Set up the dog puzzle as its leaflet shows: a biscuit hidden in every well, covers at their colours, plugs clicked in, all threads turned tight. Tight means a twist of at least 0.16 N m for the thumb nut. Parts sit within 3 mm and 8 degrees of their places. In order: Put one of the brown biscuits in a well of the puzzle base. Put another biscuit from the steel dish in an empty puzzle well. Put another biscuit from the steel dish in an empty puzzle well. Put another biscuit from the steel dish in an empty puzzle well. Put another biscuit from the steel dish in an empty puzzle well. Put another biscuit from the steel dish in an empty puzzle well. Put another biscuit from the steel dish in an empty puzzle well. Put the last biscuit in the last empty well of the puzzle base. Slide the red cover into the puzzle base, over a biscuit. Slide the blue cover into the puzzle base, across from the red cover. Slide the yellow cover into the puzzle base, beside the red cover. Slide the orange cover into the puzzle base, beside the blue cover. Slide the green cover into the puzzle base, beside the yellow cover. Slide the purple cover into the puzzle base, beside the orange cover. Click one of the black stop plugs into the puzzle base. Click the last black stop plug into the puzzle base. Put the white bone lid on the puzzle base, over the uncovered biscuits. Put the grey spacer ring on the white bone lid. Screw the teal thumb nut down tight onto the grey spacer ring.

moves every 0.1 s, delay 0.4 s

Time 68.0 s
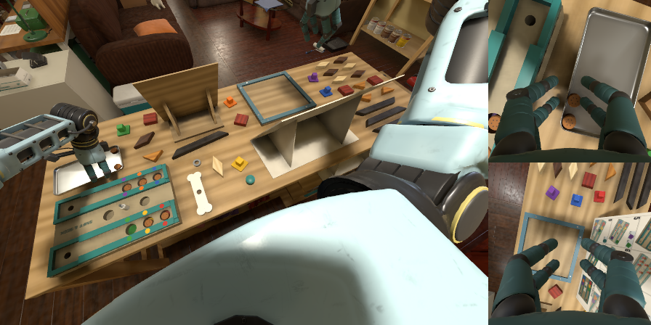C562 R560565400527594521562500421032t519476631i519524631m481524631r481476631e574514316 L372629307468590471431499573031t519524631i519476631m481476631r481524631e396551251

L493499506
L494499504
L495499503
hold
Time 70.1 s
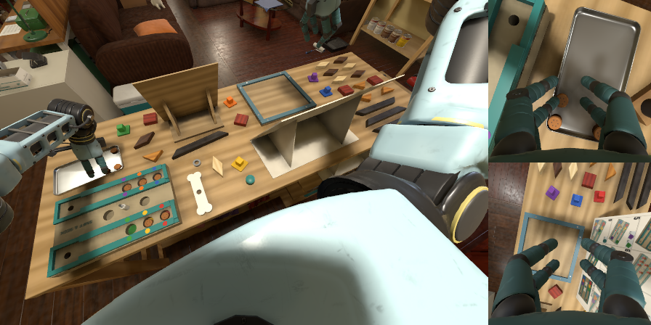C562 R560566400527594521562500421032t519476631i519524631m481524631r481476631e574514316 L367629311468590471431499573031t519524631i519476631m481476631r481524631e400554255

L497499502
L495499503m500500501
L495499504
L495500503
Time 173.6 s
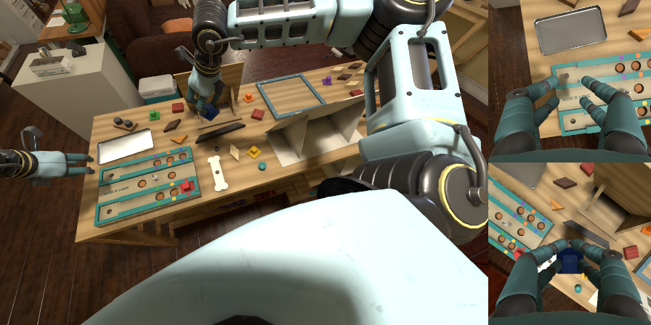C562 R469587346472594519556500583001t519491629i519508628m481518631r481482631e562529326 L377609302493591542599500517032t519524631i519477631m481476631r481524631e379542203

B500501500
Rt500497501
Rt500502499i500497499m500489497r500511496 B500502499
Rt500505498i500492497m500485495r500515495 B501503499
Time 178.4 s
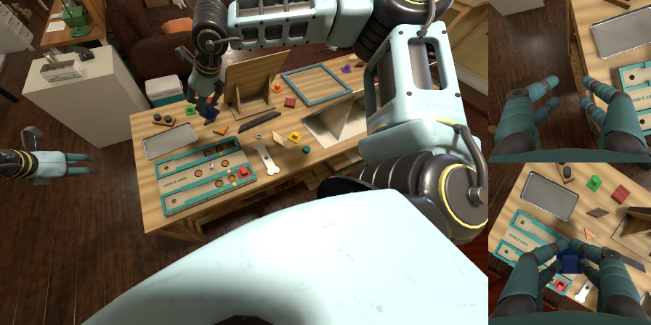C562 R470587346472594519556500583003t519490629i519509629m481518631r481482631e562529326 L377609302493591542599500517032t519524631i519477631m481476631r481524631e379542203

Rt500499501i500501501m500491497r500509497 B501506498
Rt500496502i500505502m500494498r500506498 B501505499
B501504500
Rt500501499i500499499m500489496r500511496 B501503500
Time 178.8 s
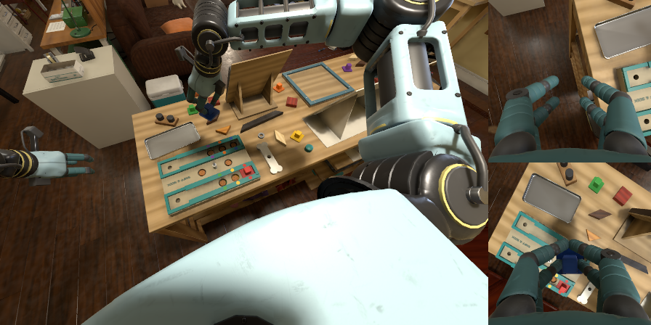C562 R470587346472594519556500583000t519493628i519506627m481518631r481483631e562529326 L377609302493591542599500517032t519524631i519477631m481476631r481524631e379542204

Rt500505498i500493497m500485495r500515495
B500501499
Rm500486495
Rt500500501i500499500m500489496r500511496
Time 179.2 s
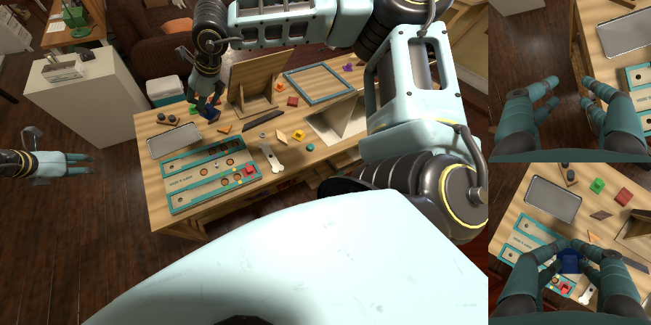C562 R469587346472594519556500583003t519490630i519509629m481518631r481482631e562529327 L377609302493590542599500517032t519524631i519477631m481476631r481524631e379542204

Rt500497501i500505502m500494498r500506498
Rt500497501
Rt500500499i500500499m500490497r500510497
Rt500504498i500494497m500485495r500515495
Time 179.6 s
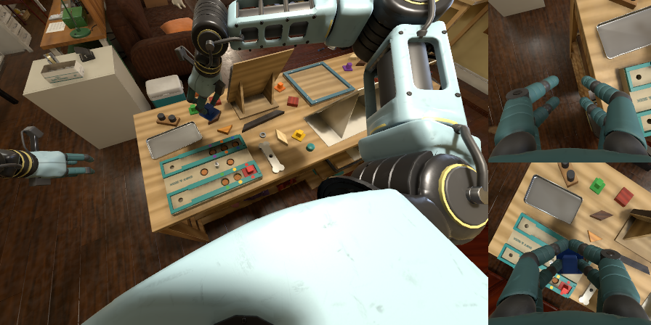C562 R469587346471594519556500583000t519492629i519506628m481518631r481483631e561529326 L377609302493591542599500517032t519524631i519477631m481476631r481524631e378542204

hold
hold
Rt500500501i500500501m500490497r500510497
Rt500497501i500505502m500494498r500506498
Rt500497501
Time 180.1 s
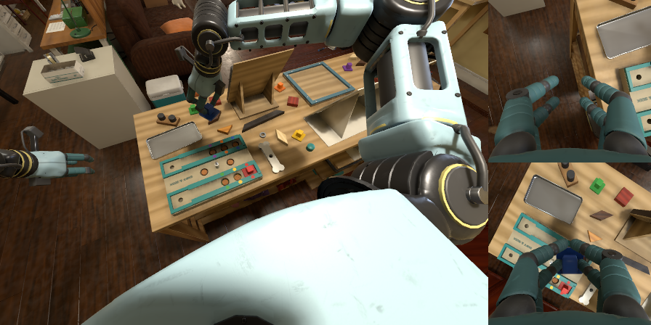C562 R469587346472594519556500583000t519492628i519506627m481518631r481483631e562529326 L377609302493591542599500517032t519524631i519477631m481476631r481524631e379542204

Rt500501499i500499499m500489496r500511496
Rt500504498i500493497m500485494r500515494
Rm500486495
Ri500496498m500486495
R500500499t500500501i500501501m500490497r500510497
R495506496500502500500t500497501i500505502m500494498r500506498
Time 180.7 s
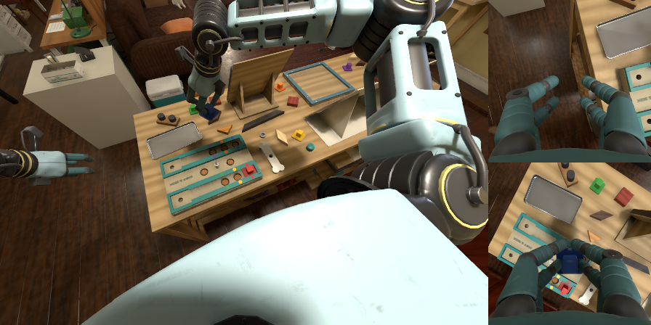C562 R469587346471594519556500583001t519491629i519508628m481518631r481482631e561529326 L377609302493591542599500517032t519524631i519477631m481476631r481524631e378542204

R487513492500504500500t500497501
R476523485500507500500t500501500i500499500m500490497r500511497
R467532480500511500500t500505498i500493497m500485495r500515495
R459540476500515500500
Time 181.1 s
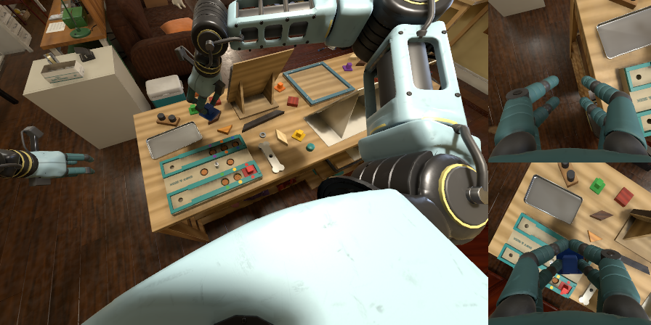C562 R469587346472594519557500583000t519491629i519507628m481518631r481482631e561529327 L377609302493591542599500517032t519524631i519477631m481476631r481524631e378542204

R454544474500518501500t500502499
R452547472500520501500t500499500i500501500m500490496r500510496
R453547471501521501500t500496502i500505502m500494498r500506498
R453547471501520501500
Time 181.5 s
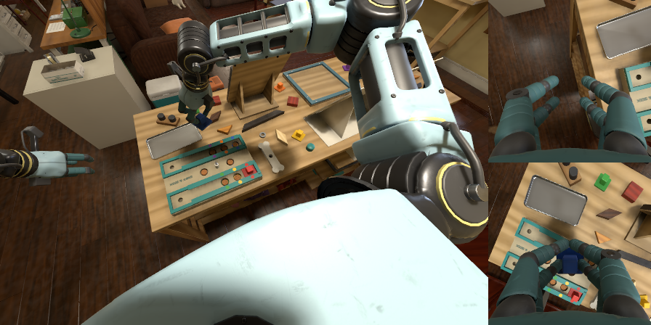C562 R459597340475594522566500576000t519493628i519506628m481518631r481483631e549531328 L377609302493591542599500517032t519524631i519477631m481476631r481524631e378542204

R455545472501519501500t500501500i500499500m500489497r500511497
R459542475500516501500t500505498i500493497m500485495r500515495
R466537478500513501500
R477530484501509501500
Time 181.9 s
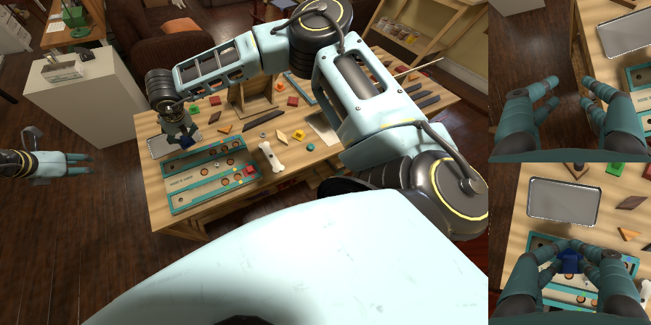C562 R443613332481594527581499558003t519490630i519509629m481518631r481482631e527538325 L377609302493591542599500517032t519524631i519477631m481476631r481524631e379542203

R487524490501506501500t500499500i500501500m500490496r500510496
R494514495t500497501i500505502m500494498r500506498
Rt500497501
Rt500501500i500499500m500490497r500511497
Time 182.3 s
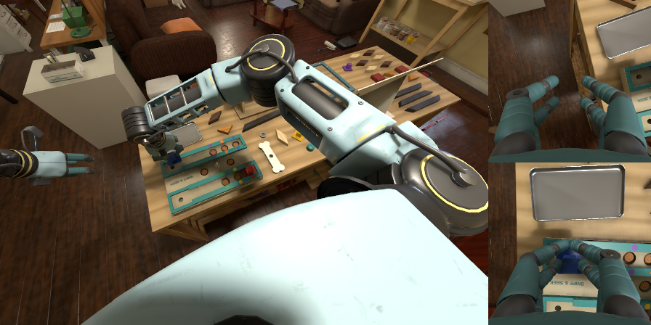C562 R431626324486594530590499544000t519492629i519506628m481518631r481483631e511547317 L377609302493591542599500517032t519524631i519477631m481476631r481524631e379542204

Rt500504498i500493497m500485495r500515494
hold
hold
Rt500499500i500501500m500490496r500510496
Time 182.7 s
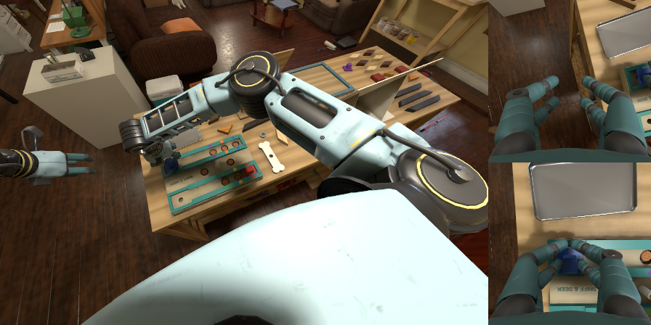C562 R429630323486594531591500542003t519490629i519509629m481518631r481482631e508550314 L377609302493590542599500517032t519524631i519477631m481476631r481524631e379542204

Rt500497502i500505502m500494499r500505499
hold
Rt500501500i500499500m500489497r500510497
Rt500505498i500493497m500485494r500515494
hold
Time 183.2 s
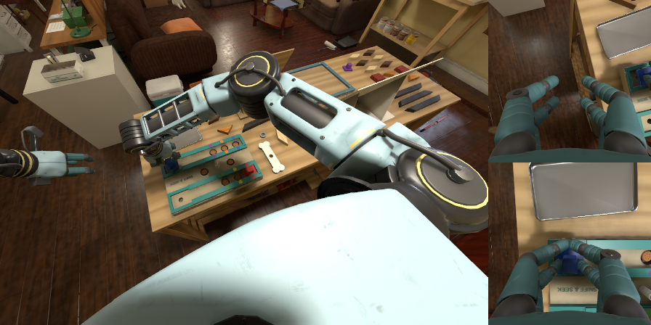C562 R429630323486594531591500542000t519492628i519506628m481518631r481483631e508550315 L377609302493591542599500517032t519524631i519477631m481476631r481524631e379542204

R502501499503501502500
R503503498509501505500t500499500i500501500m500490496r500510496e496495498
R503505498511501506500t500496501i500505502m500495498r500506498
R503506498
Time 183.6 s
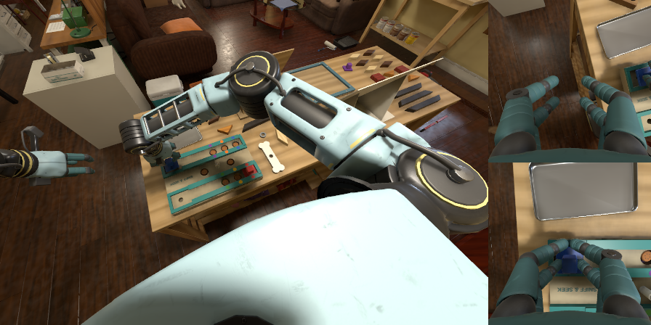C562 R429630323486594531591500542000t519492629i519506628m481517631r481482631e508550314 L377609302493591542599500517032t519524631i519477631m481476631r481524631e379542204

R503505497504500502500t500501500i500499500m500490497r500511497
R504503496t500505498i500493497m500485495r500515495
R503502496499500500500
R502501498496500499500
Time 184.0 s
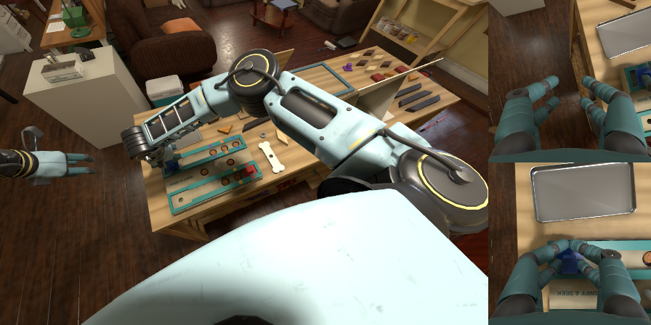C562 R429631323482590539591500541002t519490629i519508629m481518631r481482631e508549314 L377609302493591542599500517032t519524631i519477631m481476631r481524631e379542204

R501503501493500497500t500499501i500501500m500490497r500510497
R500504502491500496500t500496501i500505501m500494498r500506498
R501505503492500496500t500497501
R501505503t500501500i500499500m500489497r500510497
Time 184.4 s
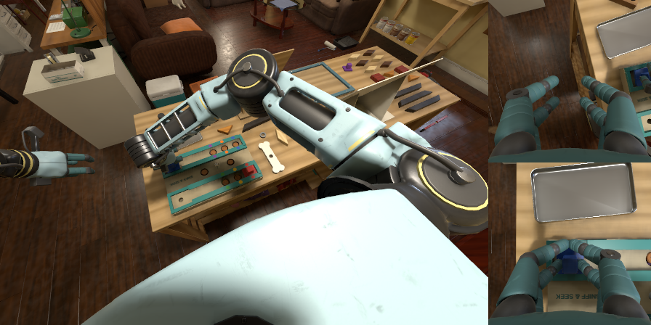C562 R430633322481589540591501541000t519493628i519506628m481518631r481483631e508549314 L377609302493591542599500517032t519524631i519477631m481476631r481524631e379542204

R504503503t500505499i500493498m500485495r500515495
R507502503t500504498
R511501505
R513501506t500499500i500501500m500490497r500510496
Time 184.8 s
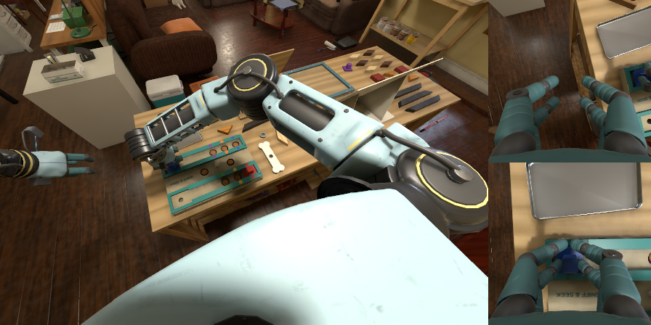C562 R429634323485594532591500541004t519490629i519510629m481518631r481482631e507552314 L377609302493591542599500517032t519524631i519477631m481476631r481524631e379542204

R512501505t500497502i500505502m500495499r500506498
R509501504m500495498
Rt500501500i500499500m500490497r500511497
Rt500505498i500493497m500486495r500515495
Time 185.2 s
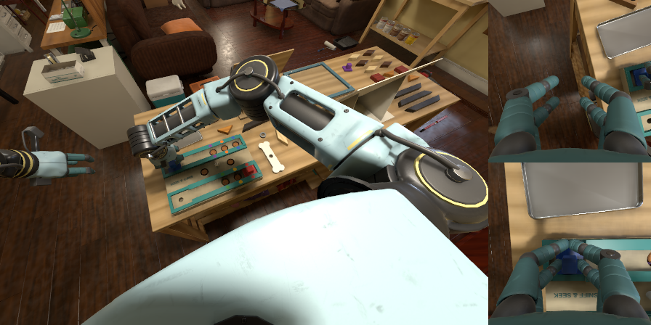C562 R431635324486594531591500541000t519492628i519505628m481518631r481482631e509551316 L377609302493590542599500517032t519524631i519477631m481476631r481524631e379542204

hold
hold
Rt500499500i500501500m500490497r500511497
Rt500496501i500505502m500495499r500506498
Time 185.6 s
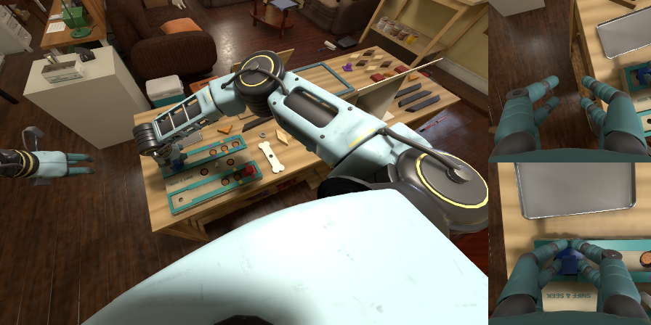C562 R433635325486594531591500541001t519491630i519508629m481517631r481482631e511551317 L377609302493590542599500517032t519524631i519477631m481476631r481524631e379542204

Rt500497501
Rt500501500i500499500m500490497r500511497
Rt500505498i500493497m500486495r500515495
hold
R503500500
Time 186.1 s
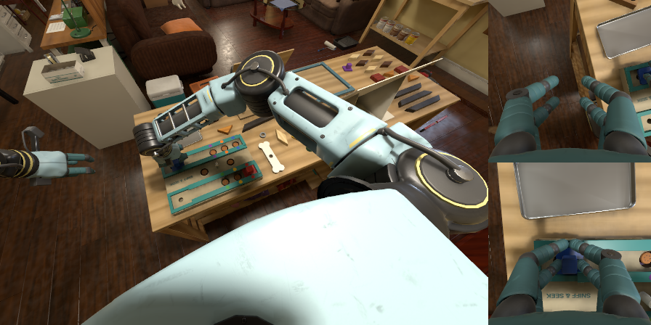C562 R433635326486594531591500541003t519490630i519509629m481518631r481482631e511551317 L377609302493590542599500517032t519524631i519477631m481476631r481524631e379542204

R511500504t500499500i500501500m500490497r500511497
R522500509t500496501i500505501m500495498r500506498
R538500516t500497501
R551500521t500501500i500499500m500490497r500511497
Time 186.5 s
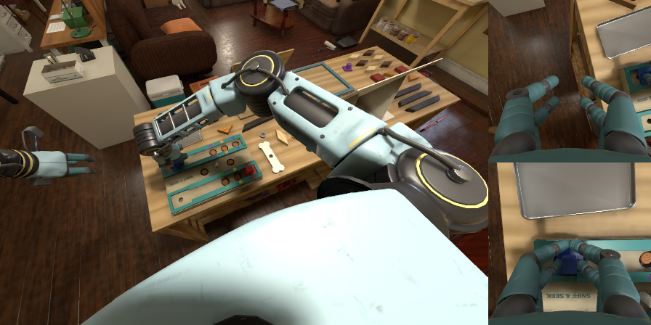C562 R433635325486594531591500541000t519493629i519506628m481517631r481482631e511551317 L377609302493590542599500517032t519524631i519477631m481476631r481524631e379542204

R559500525t500505498i500493497m500486495r500515494
R563500527
R564500527m500486495r500515495e552486516
R564500527t500499501i500500501m500490497r500510497
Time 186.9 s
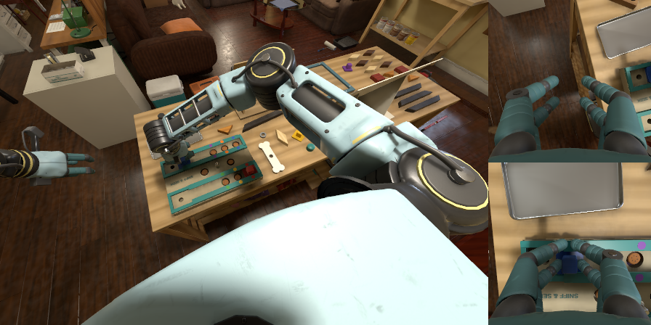C562 R443635330485594532591500541003t519490629i519509629m481518631r481482631e520548322 L377609302493590542599500517032t519524631i519477631m481476631r481524631e379542204

R563500527t500496501i500505502m500495498r500506498
R561500526t500497501r500506498e556497505
R555500523t500501500i500499500m500490497r500511497e553504502
R546500518t500505498i500493497m500485495r500515494e545505499
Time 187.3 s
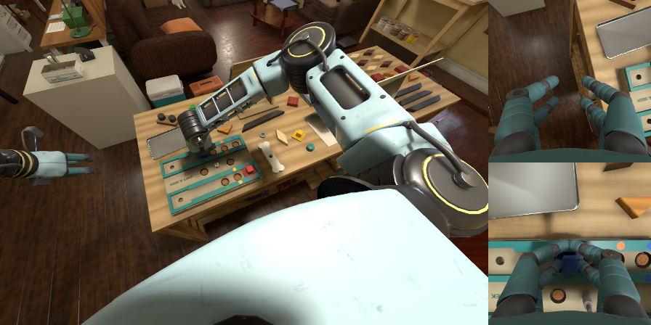C562 R463634339485594532591501541000t519492629i519506628m481518631r481482631e537543328 L377608302493590542599500517032t519524631i519477631m481476631r481524631e379542203

R535500514r500515495
R525500510
R518500507t500499501i500501500m500490497r500510497
R513500505t500496502i500505502m500495499r500506499
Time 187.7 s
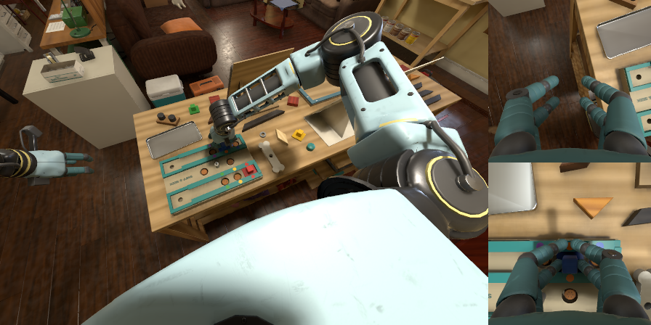C562 R482634347485594531591501541000t519492629i519507628m481518631r481483631e556543329 L377608302493590542599500517032t519524631i519477631m481476631r481524631e378542203

Rr500506498
R505500501t500501500i500499500m500490497r500511497
Rt500505498i500493497m500485495r500515494
hold
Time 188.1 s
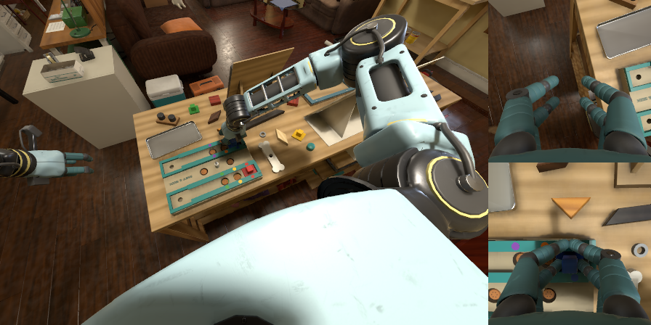C562 R489634350485594531591501541000t519491629i519507628m481518631r481482631e563542329 L377608302493590542599500517032t519524631i519477631m481476631r481524631e378542204

hold
Rt500499500i500501500m500490497r500510497
Rt500496501i500505502m500494498r500506498
Rt500497501
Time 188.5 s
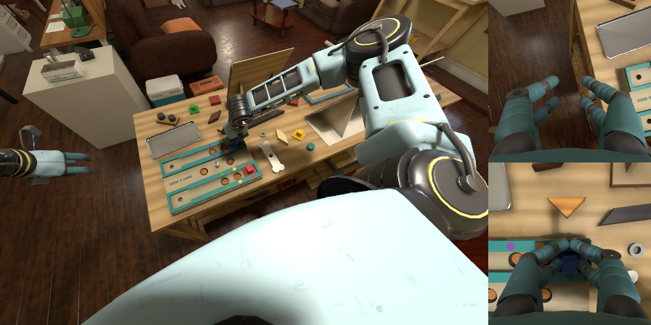C562 R490634351486594531591500541000t519493629i519506628m481518631r481483631e563542329 L377608302493591542599500517032t519524631i519477631m481476631r481524631e378542204

Rt500501500i500499500m500490497r500511497
Rt500505498i500493497m500485495r500515495
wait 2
Rt500499500i500499499m500488496r500512495
Rt500490502i500510502m500499498r500501498
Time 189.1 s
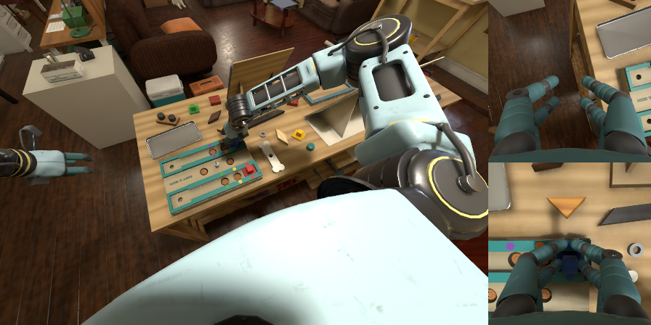C562 R490634351486594531591500541001t519491629i519508629m481518631r481482631e563542329 L377608302493591542599500517032t519524631i519477631m481476631r481524631e378542203

Rt500480503i500522504m500510500r500490500
Rt500478502i500525503m500514500r500486500
Rm500513500r500486500
Rm500510500r500492500
Rm500509501r500497500
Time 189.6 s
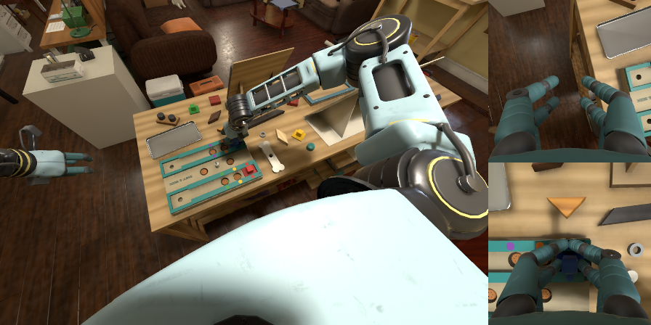C562 R490634351486594531591500541007t519487630i519510629m481519631r481481631e563542329 L377608302493591542599500517032t519524631i519477631m481476631r481524631e378542203

Rm500506500
hold
Rm500503500
hold
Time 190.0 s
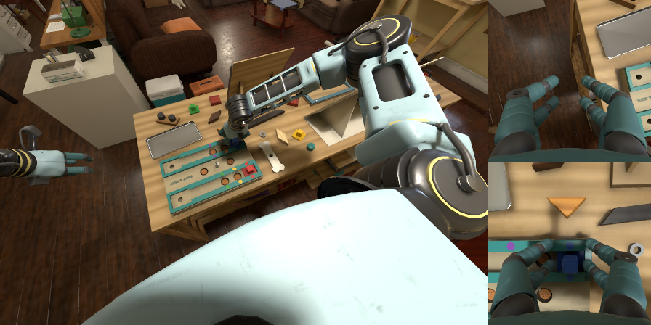C562 R490634351486594531591500541047t519468631i519531631m481531631r481468631e563542329 L377608302493590542599500517032t519524631i519477631m481476631r481524631e379542204

Rm500500501
R501494500
R501484500m500499501
R512476502500503500500m500498500
R531474506500510500500m500498500e534497491
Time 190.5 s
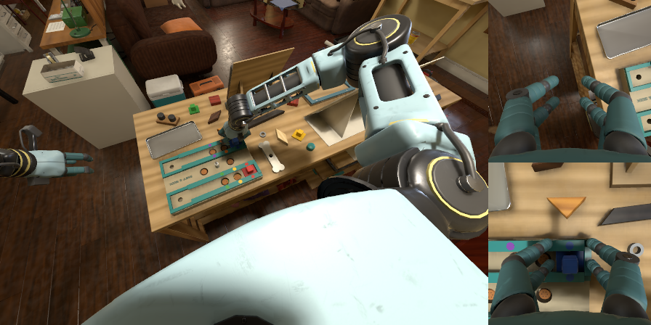C562 R490634351486594531591500541048t519468631i519532631m481535631r481468631e563542329 L377608302493591542599500517032t519524631i519477631m481476631r481524631e378542203

R552480511500517500500m500498500
R568490515500524500500
R577500517499530499500
R581505518499534499500
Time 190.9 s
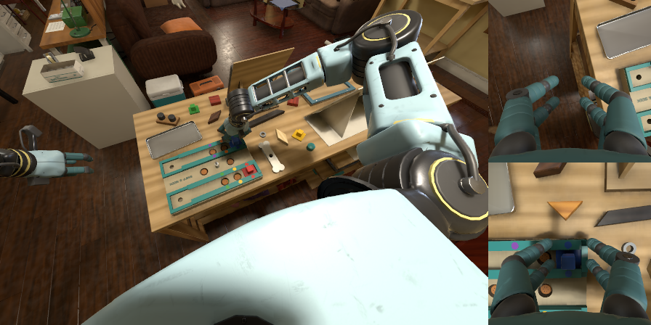C562 R493627352487594532593500538048t519468631i519532631m481534631r481468631e569540327 L377608302493591542599500517032t519524631i519477631m481476631r481524631e379542203

R582507518500536499500
R582507517500537499500
R582508516500536499500
R581508515500535499500
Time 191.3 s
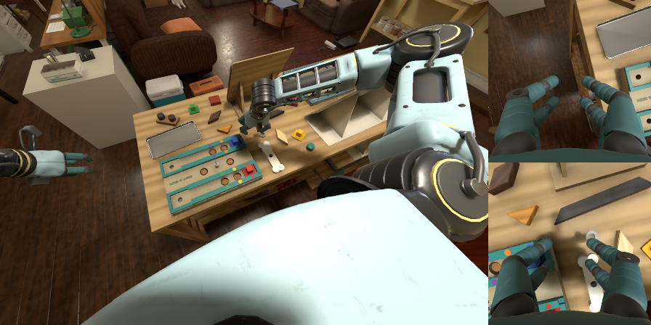C562 R516626357497594534600501508048t519468631i519532631m481532632r481468631e586543320 L377608302493590542599500517032t519524631i519477631m481476631r481524631e378542203

R577508514500531499500
R568509512500526499500
R555512509500520499500
R538514506500514499500
